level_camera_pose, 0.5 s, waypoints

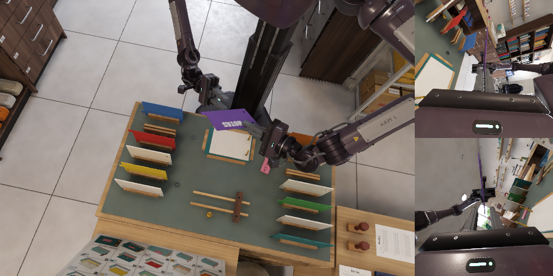R 106 831 500, 53 -37 -76, -10 87 -49, 26. L 166 775 389, -76 25 60, 10 -87 49, 1. Base. Camera 988, 5 91 40, 100 -6 0
R526708375553463424490587451026 L541694347424525560510413549001 B500500500

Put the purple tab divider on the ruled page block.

R533704366553463424490587451026 L542694347424525560510413549000
